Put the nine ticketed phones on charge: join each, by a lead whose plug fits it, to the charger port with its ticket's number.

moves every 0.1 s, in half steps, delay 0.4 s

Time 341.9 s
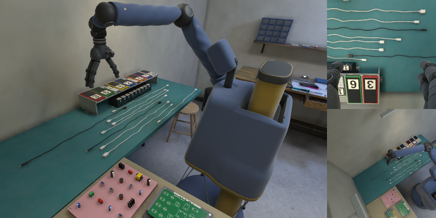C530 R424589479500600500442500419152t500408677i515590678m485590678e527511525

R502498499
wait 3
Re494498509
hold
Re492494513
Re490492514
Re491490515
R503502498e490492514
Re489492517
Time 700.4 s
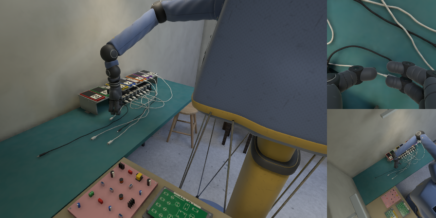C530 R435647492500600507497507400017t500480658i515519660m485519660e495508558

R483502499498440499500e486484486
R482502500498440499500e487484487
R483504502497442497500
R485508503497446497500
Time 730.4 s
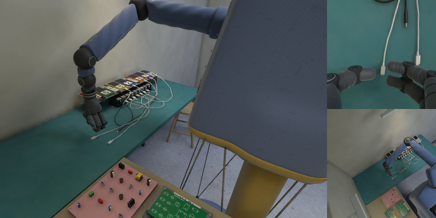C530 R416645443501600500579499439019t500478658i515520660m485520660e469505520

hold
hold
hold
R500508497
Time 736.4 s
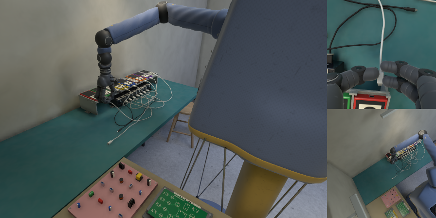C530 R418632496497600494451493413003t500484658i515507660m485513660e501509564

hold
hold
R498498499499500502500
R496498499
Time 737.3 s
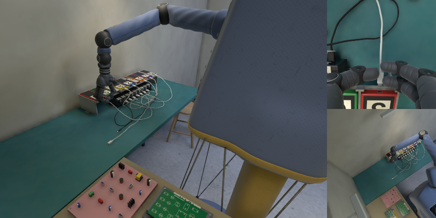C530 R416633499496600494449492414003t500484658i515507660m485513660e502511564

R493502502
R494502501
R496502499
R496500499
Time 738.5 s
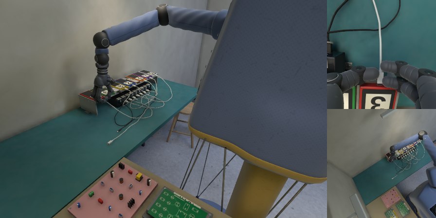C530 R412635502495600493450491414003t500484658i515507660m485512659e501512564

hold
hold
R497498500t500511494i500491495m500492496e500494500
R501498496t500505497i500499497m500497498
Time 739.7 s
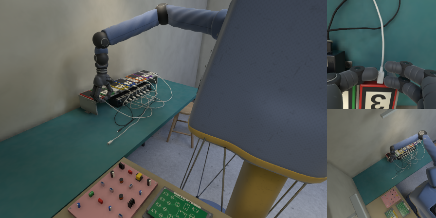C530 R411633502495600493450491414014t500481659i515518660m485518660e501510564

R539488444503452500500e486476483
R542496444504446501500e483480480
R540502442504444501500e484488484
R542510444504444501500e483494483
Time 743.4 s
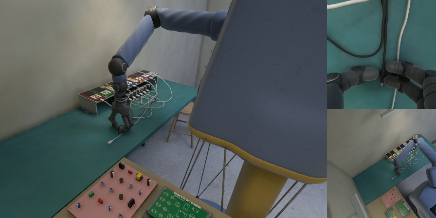C530 R445658461495600495587502452009t500484658i515516660m485515660e487515549

Rt500504500i500495500
Rt500499500
Ri500495500
Rt500502498i500498499m500498499
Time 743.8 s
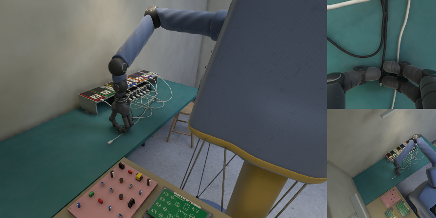C530 R445658461495600495587502452002t500488659i515511660m485513660e487516549

Rt500504498m500497499
Ri500499499
hold
hold
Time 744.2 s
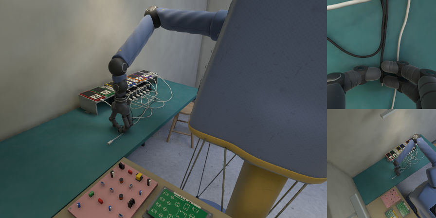C530 R445658461495600495587502452002t500487659i515509660m485514660e487515549

hold
hold
hold
hold
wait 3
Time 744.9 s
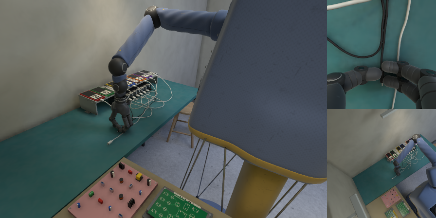C530 R444658461495600495588502452001t500489658i515509660m485514660e487515549

R501490498
R501478498500502500500
R500462503500510500500
R501448506500520500500t500504498i500497498m500497498e511466509
R501440511498532499500
R503440521500544497500t500505498m500496498
R506446531500552497500t500505497i500496498
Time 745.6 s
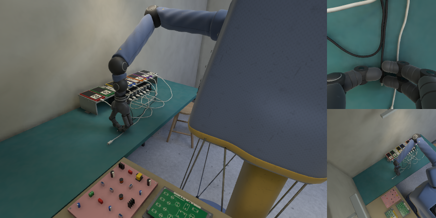C530 R445656461495600495587502451000t500489658i515510660m485514660e487514550

R506452536500554497500t500506497m500495498
R510460542500556497500i500495497e534482531
R510464545500556497500t500507496e539482535
R513468547500554497500i500494497m500494497e542490537
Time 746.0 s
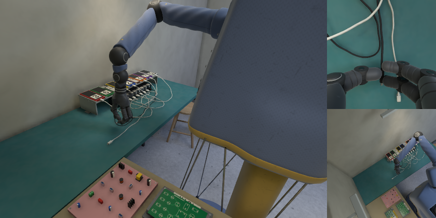C530 R445642466494600496569501428000t500489659i515510660m485513660e493506555

R516472552500554497500t500508495e548494542
R517474558498556499500i500493496m500493496e555496546
R521478562498554499500t500509495e560498547
R526478569498552499500t500509494i500492496m500492496e565496546
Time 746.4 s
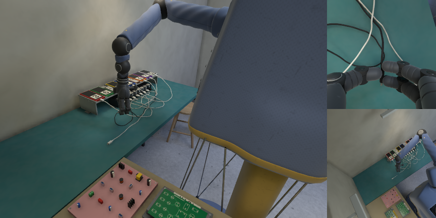C530 R447635474494600497538500407000t500489659i515510660m485513660e499502561

R529480571498552499500e570496545
R533484576498548499500t500510494e577502548
R537488580498544499500t500511493i500491495m500491495e581504546
R539492584498542499500e587502546
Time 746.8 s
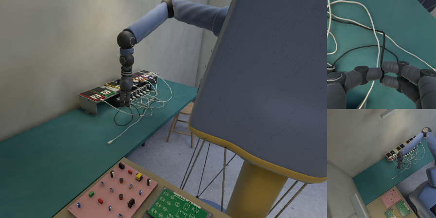C530 R451629488494600498496498400000t500489659i515510660m485513660e511501570

R542494587498540499500
R541492588500534500500
R543496590500528500500
R541498591501522498500e594504534
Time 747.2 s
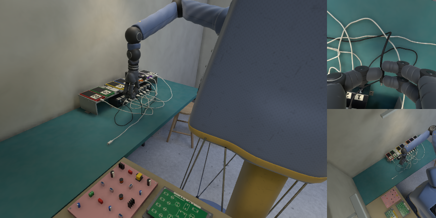C530 R458626505494600499460496409000t500490659i515510660m485513660e528500581

R540500596501518498500e588506526
R536500595e589510524
R532502596e583510519
R523504597502496501500e568508512
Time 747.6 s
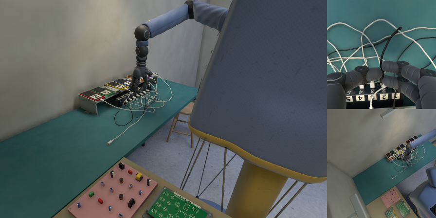C530 R467625525494600499437495423000t500490659i515510660m485513660e550502591

R513508597503488500500e552510509
R494510591503480500500e529510506
R480514584503478500500e504506501
R469514563503480500500
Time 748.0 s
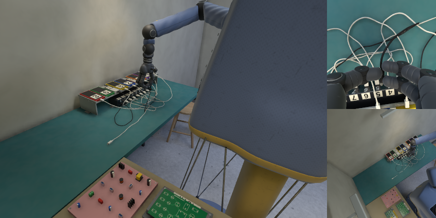C530 R476626551494600499431495428000t500490659i515510660m485513660e573503596

R464512543503484500500
R471506525502490501500
R481502513502496501500
R492500504
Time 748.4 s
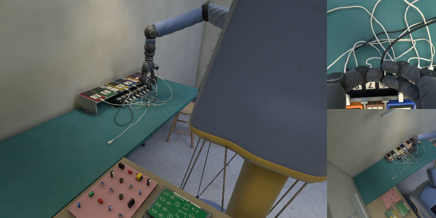C530 R475629569494600498441495420000t500490659i515510660m485513660e576504597

R497498497
hold
hold
R498498499
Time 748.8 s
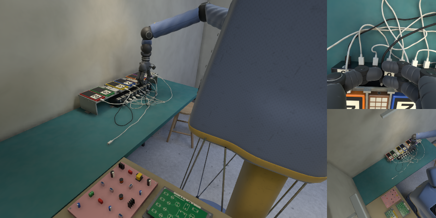C530 R469632576495600498447496415000t500490659i515510660m485513660e572505596

R497500503
R494500508502498501500
R490500510
R488500508
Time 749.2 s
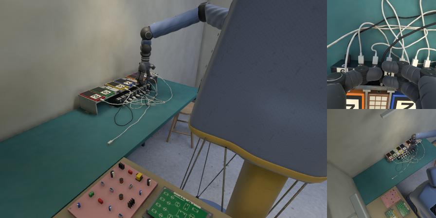C530 R468632576495600499447496415000t500490659i515510660m485513660e571505596

R489500507501500498500
R492498504
R493498502
R494500501
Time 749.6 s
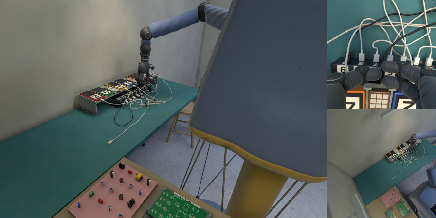C530 R466633579494600499448496414000t500490659i515510660m485513660e569505596

R496500502
R497498500
R497498500e491498498
R494496501
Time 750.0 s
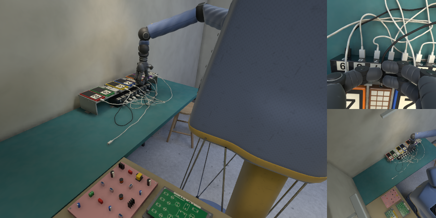C530 R464633580495600500448497415000t500490659i515510660m485513660e567506596

R494494501
R493496502
R492496504
R492496504
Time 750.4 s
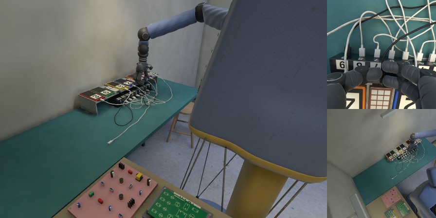C530 R463634581495600500448497414000t500490659i515510660m485513660e566505595

R490496502
R489496504
R491496505
R491496505
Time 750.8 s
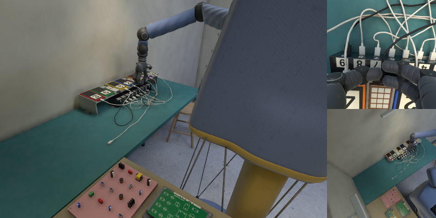C530 R462634581495600500448497414000t500490659i515510660m485513660e565505595

hold
hold
hold
hold
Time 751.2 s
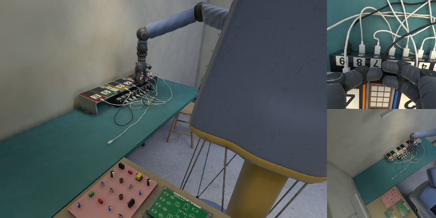C530 R461634582495600499449497414000t500490659i515510660m485513660e564505595

hold
hold
hold
R497496500
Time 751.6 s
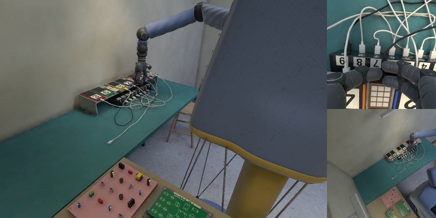C530 R461634582495600499449497414000t500490659i515510660m485513660e564505595

R503496497t500503496i500498497m500497498
Rt500493499i500507499m500504500
R503494497t500489500i500510500m500507501
R504486493500498500500t500489501i500511501m500508501
R505478488t500494501i500506501m500507501
R509470474501494498500i500502500m500503500
R510464459501490498500m500501500
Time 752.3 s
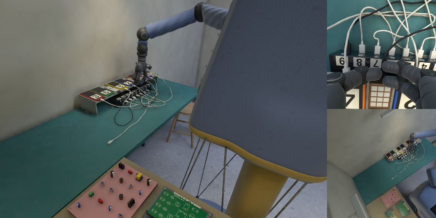C530 R461634582495600500448497414004t500487657i515512659m485514659e565505595

R507466438500484500500m500499500e497484497
R505470419498476499500e482480493
R499478401500472497500e466484490
R494486391500468497500e453490487
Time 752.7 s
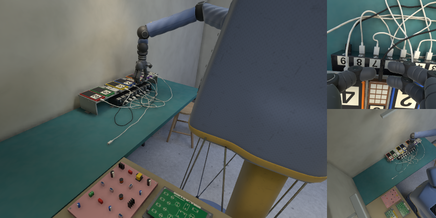C530 R463630579495600500451497413020t500478659i515520660m485521660e566503595

R488490389500466497500e443492484
R487494388500466500500e440494481
R487498388500466500500e438494480
R485498386498466499500
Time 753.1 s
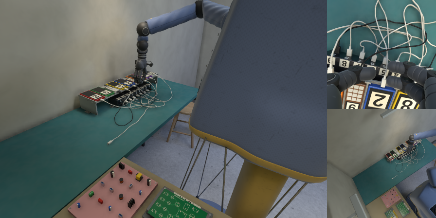C530 R463624562495600499466498406019t500478659i515520660m485520660e563499594

R482502387500466497500
R482504389500466497500e419502466
R481506388498466499500e420500462
R481506388500466500500e418504458
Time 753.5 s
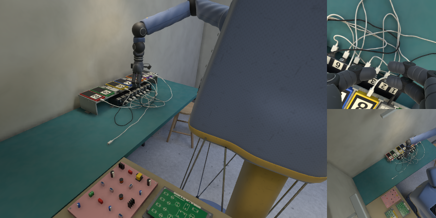C530 R460623535496600499495499400019t500478659i515520660m485520660e545496588

R481508391500466500500e417506452
R478510388500464500500e416508448
R478512388500464500500e415510443
R477514390500464500500e416510438
